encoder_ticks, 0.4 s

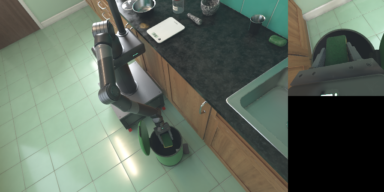R joints 29 102 33 88 6 -53 135, 668 -3 394, 73 -12 -68, -15 -99 1, 68. Camera 1086 -159 1722, -53 14 -83, 51 84 -19
2372,3204,2423,3050,2113,1443,3588,68

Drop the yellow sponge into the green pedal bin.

2377,3186,2427,3075,2122,1436,3583,108
